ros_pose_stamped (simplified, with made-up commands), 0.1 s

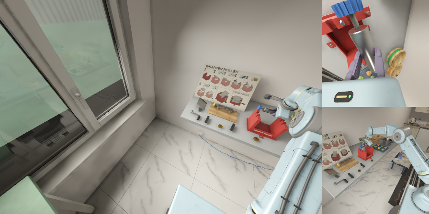R 784 -156 164, 50 -1 -87, 87 -1 50, 30. Base. Camera 13 226 628, 64 37 -67, 50 -87 0
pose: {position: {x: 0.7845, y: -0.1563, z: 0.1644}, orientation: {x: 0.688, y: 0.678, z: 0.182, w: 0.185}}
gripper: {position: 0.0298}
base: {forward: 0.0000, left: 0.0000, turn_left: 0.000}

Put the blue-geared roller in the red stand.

pose: {position: {x: 0.7840, y: -0.1554, z: 0.1604}, orientation: {x: 0.688, y: 0.678, z: 0.181, w: 0.185}}
gripper: {position: 0.0000}
base: {forward: 0.0000, left: -0.0001, turn_left: 0.000}
